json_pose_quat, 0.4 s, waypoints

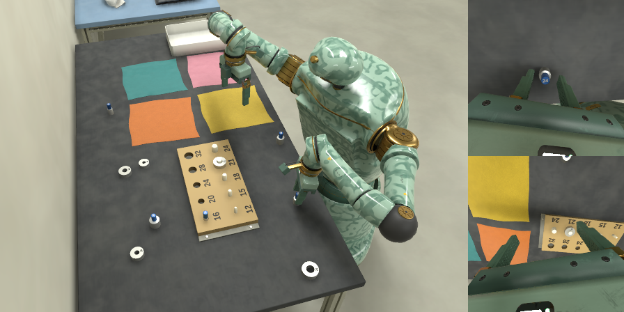R 421 -220 234, 0 0 -100, 0 100 0, 110. L 416 127 46, 13 -10 -99, -56 -83 1, 45. Base. Camera 1055 689 1078, -40 -57 -72, -82 57 0
{"right": {"position": [0.421, -0.220, 0.234], "rotation": [0.001, 0.000, -1.000, 0.000], "gripper": 0.110}, "left": {"position": [0.416, 0.127, 0.046], "rotation": [0.029, 0.953, -0.292, 0.075], "gripper": 0.045}, "base": [0.000, 0.000, 0.000]}

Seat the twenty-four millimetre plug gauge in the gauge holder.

{"left": {"position": [0.416, 0.127, 0.045], "gripper": 0.005}}
